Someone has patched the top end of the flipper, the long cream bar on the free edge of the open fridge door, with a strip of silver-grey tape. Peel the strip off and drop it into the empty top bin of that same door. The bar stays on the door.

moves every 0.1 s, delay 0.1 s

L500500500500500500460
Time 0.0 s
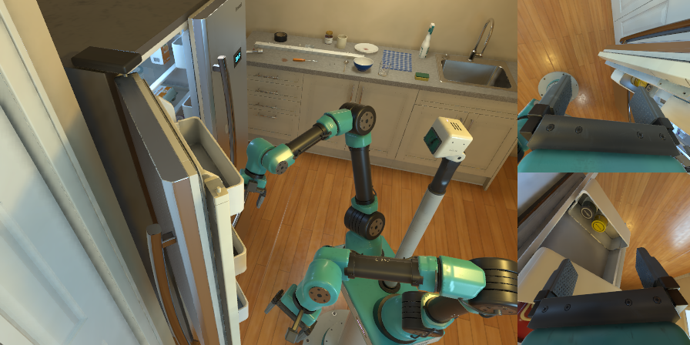C543 R486734460470590467595531496094 L516733352458590492425470559094

R503500494502499500500 L499493501498500502460
R506499484505497499500 L497483504495501504460
R512500472510495499500 L496471507492501507460
R519502461514493499500 L493461509489501510460
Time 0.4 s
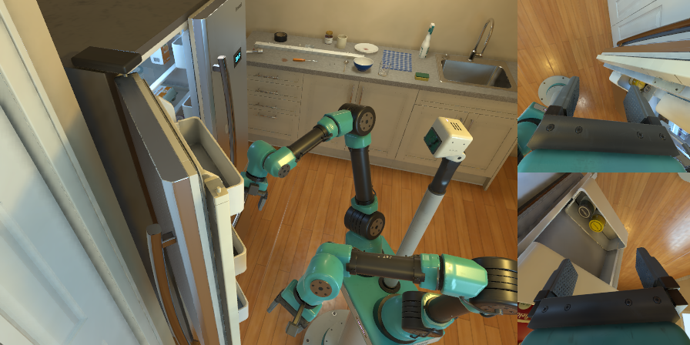C543 R487734456471591471595530501094 L515727353454588488427470561067

R524505455516493499500 L493454510487501512460
R526507456516493500500 L492452511486502512460
R527509459516493501500 L493452512486502512460
R526510460516493502500 L493453512486501513464
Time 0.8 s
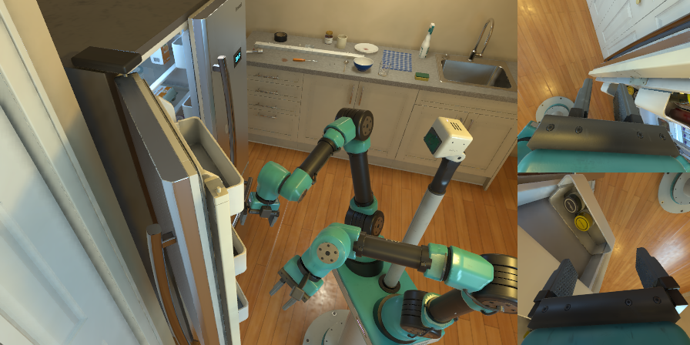C543 R500737435473596494594527521094 L511705359438573471434471569027

R523511462516493503500 L494453512486501513500
R522511462517493504500 L494452512486501513500
R518511462516494504500 L495453512487501513500
R515510462516494505500 L496454512487501513500
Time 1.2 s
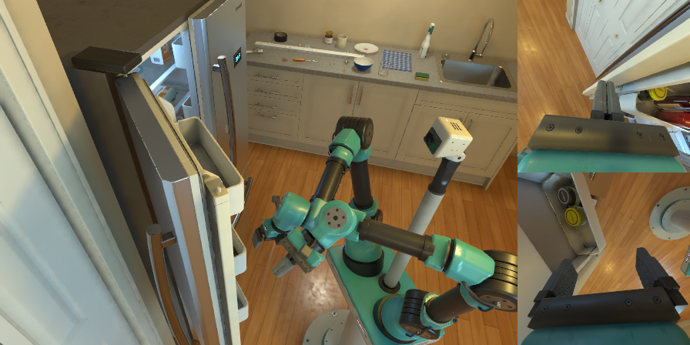C543 R509741420468594513590526535094 L509686363427555460439474575000

R511509462516493506500 L495454513486501513500
R507509460516493506500 L495453514486501513500
R502510459516494505500 L496455514486501513500
R498511457516494505500 L496455514486501513500
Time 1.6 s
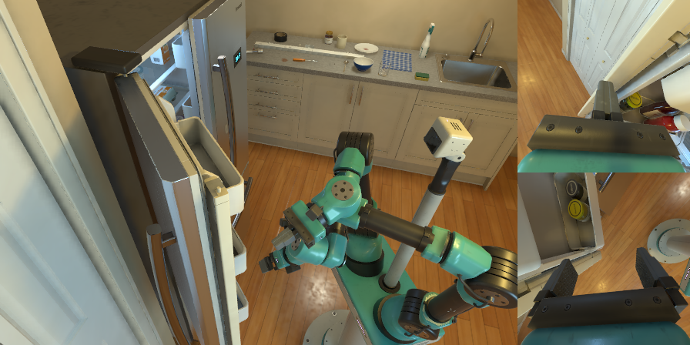C543 R513745400457583534583522551094 L508663370417527451446479581000

R493511457516495506500 L495456515487501513500
R488511456516495506500 L494456516486501513500
R483513457517495506500 L493457516486501513500
R479514459517496506500 L491458518486500513500
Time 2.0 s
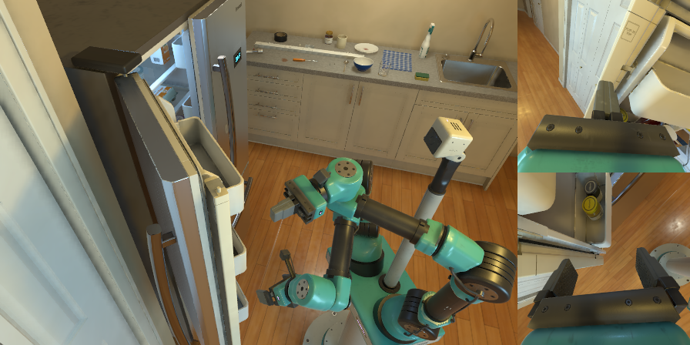C543 R508750381447569550577514562094 L506644377414501450450486585000

R474515461517497506500 L488461520486500513500
R469515466517498506500 L486463521486500513500
R469514472516498506500 L484467521487500512500
R473510480513499506500 L483474520488500510500
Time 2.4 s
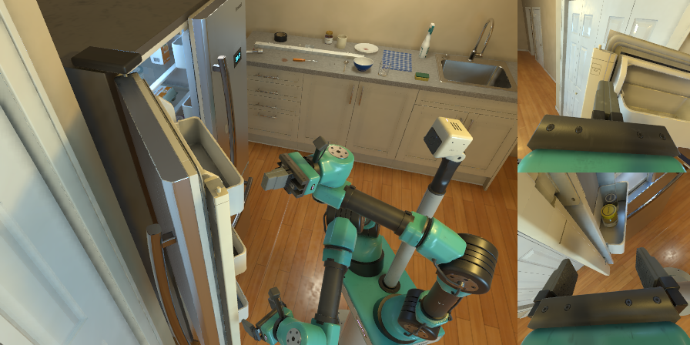C543 R496757366440549563574504567094 L500628386416475451451495587000

R478508487510499505500 L484481516490500508500
R483506492508499504500 L486488513493500506500
R490502496505500503500 L492493508496500504500
L496498503
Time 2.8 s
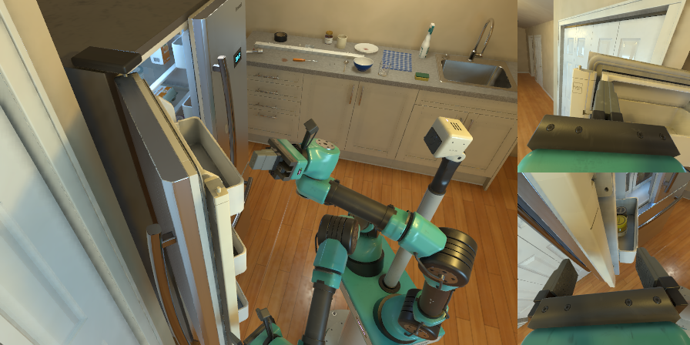C543 R488759361437538568574500568094 L495622392419463455451500587000

hold
hold
R499500501
R494499504
R488499508
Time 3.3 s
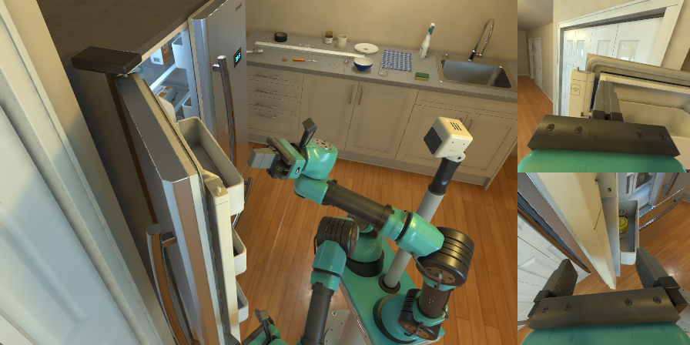C543 R488759361437537568573500568094 L495621392419462455451500587000

R485500512
R485500515
R488500514
R492499510
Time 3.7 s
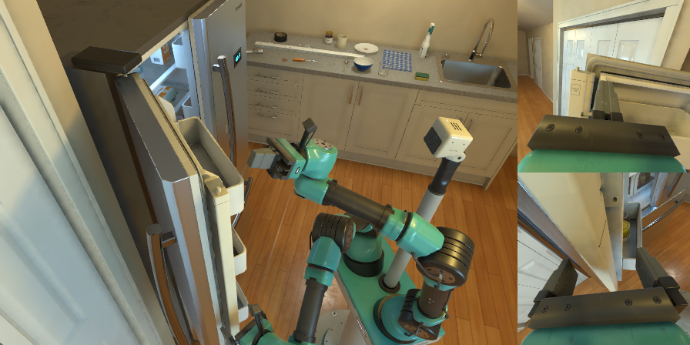C543 R482759366437537568573500568094 L495621392419462455451500587000

R496500504500499500500
hold
hold
hold
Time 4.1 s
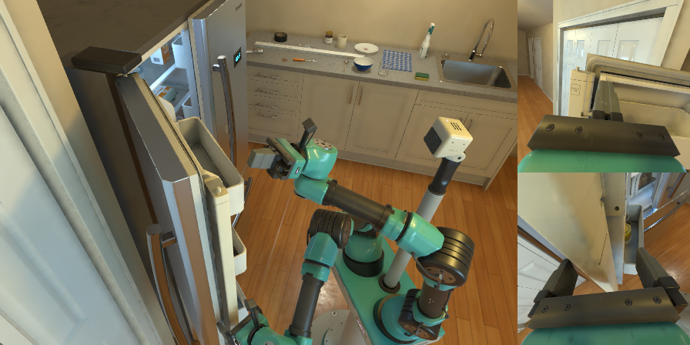C543 R480759369437538568573500568094 L495621392419462455451500587000

R500500500500500500460
R500500500500500500460
R500500500500500500460
R500500500500500500460
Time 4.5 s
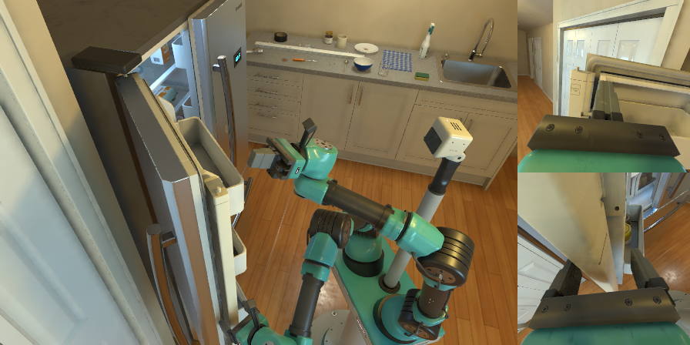C543 R480759369437538568573500568075 L495621392419462455451500587000

R500500500500500500460
R500500500500500500460
R500500500500500500460
R500500501500501500460
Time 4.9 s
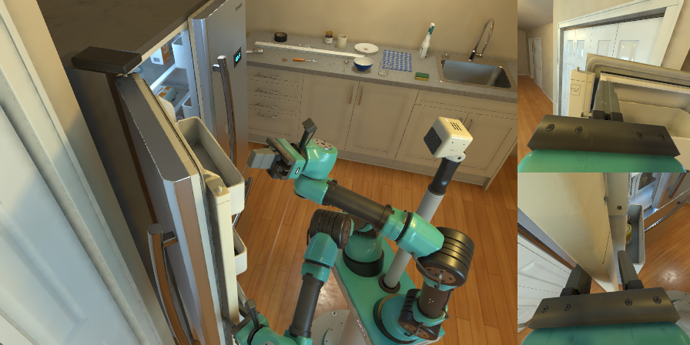C543 R480759369437538568573500568037 L495621392419462455451500587000

R499500500500500500464
hold
hold
hold
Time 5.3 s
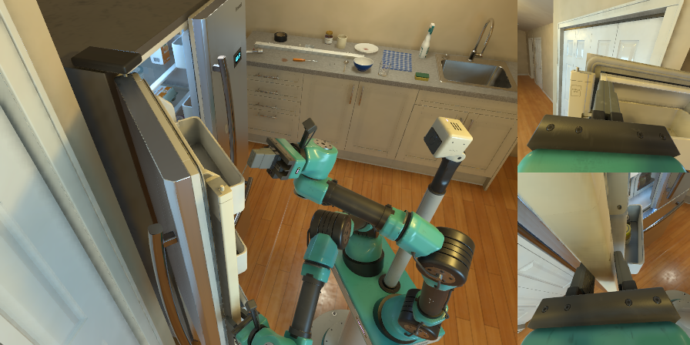C543 R480759369437537568573500568033 L495621392419462455451500587000

R499500501
hold
R499500500
R500500499
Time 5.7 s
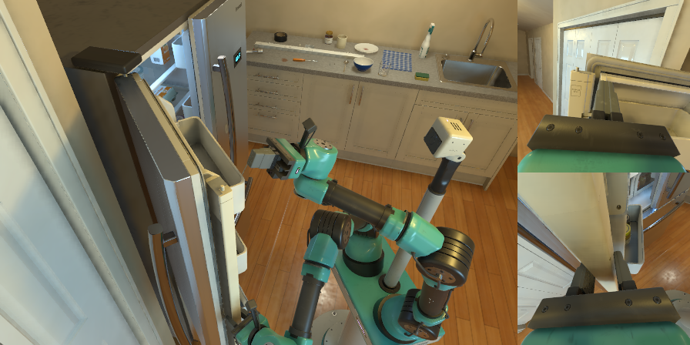C543 R480759369437537568573500568033 L495621392419462455451500587000

hold
hold
hold
R502500502
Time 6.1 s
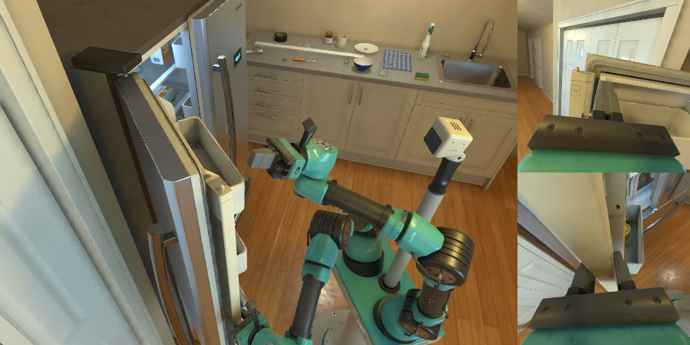C543 R481759368437537568574500568032 L495621392419462455451500587000

R506500505500497500500 L500499499
R510500508500496500500 L499498498
R514500511499495500500 L498496496
R515500512499495500500 L496495493
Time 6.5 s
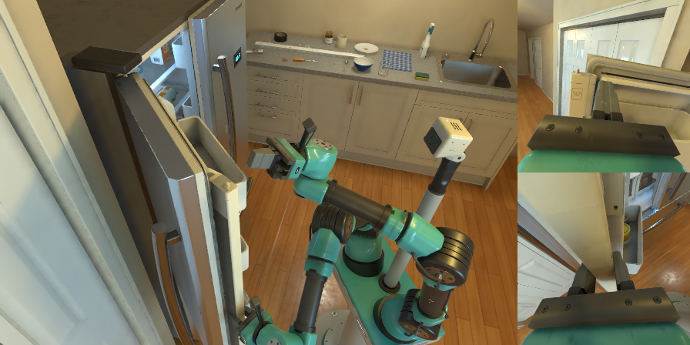C543 R484759371435537566571500571030 L495621391419462455451500587000

R514500512500495500500 L496493492
R510500509500496500500 L496494493
R507500507 L498495495
R503500503500499500500 L498498497
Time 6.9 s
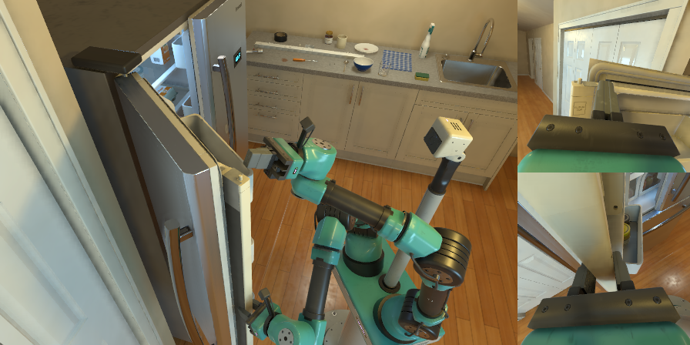C543 R489759376431537562566500575030 L493618388419462455451500587000

R501500501
hold
L501500499
hold
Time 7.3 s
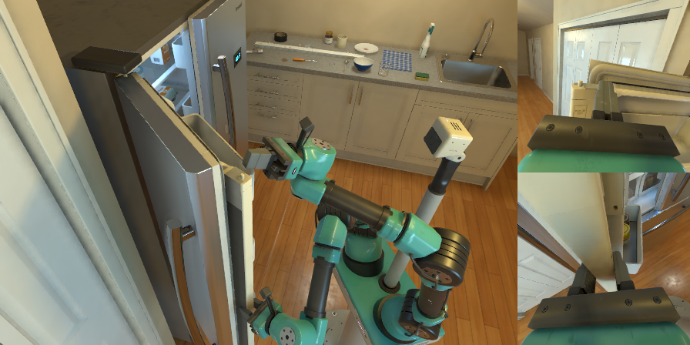C543 R490759376431537561566500575030 L493618388419462455451500587000

L500500498
L498499496499501500500
L498499495
L498499495
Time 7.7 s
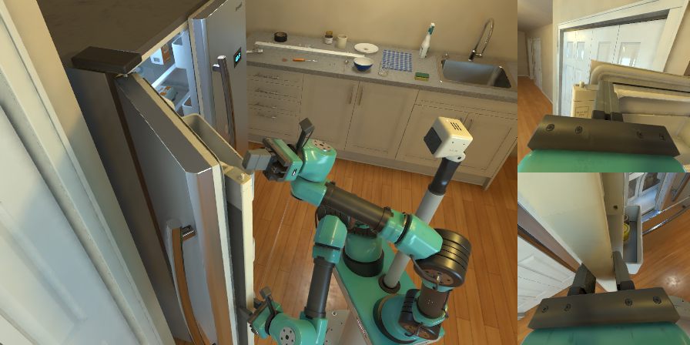C543 R490759376431537562566500575030 L492618386419462456452500588000

L498500496
L497500496
L497500497
L497500497
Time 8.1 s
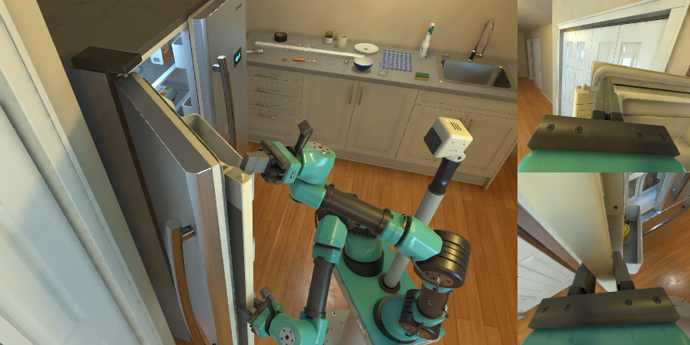C543 R490759376431537562566500575030 L491618384419462456452500588000

L497500496
L497500496
L497500496
R500500500500500500500 L500500500
